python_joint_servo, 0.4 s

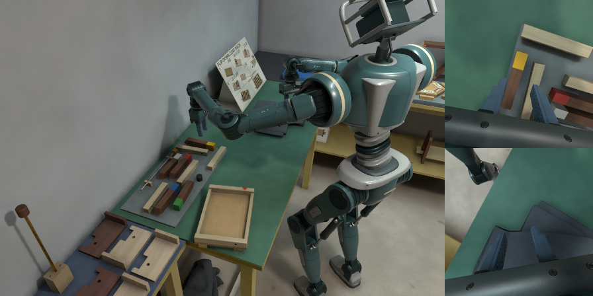R joints 67 10 -72 83 -104 103 -102, 428 8 141, -19 3 -98, 14 99 0, 40. L joints 54 51 -46 65 -112 96 -135, 516 444 111, -5 -6 -100, -65 76 -2, 40. Torso joints 422. Base. Camera -663 980 989, 70 -38 -60, -50 -87 -3
right.servo_j([1.161, 0.176, -1.249, 1.457, -1.818, 1.793, -1.784])
right.gripper.move(0.040)
left.servo_j([0.947, 0.893, -0.798, 1.133, -1.955, 1.676, -2.350])
left.gripper.move(0.040)
torso.move(0.422)
base.move(0.000, 0.000, 0.000)

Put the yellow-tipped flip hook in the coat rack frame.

left.servo_j([0.946, 0.888, -0.818, 1.129, -1.988, 1.641, -2.404])
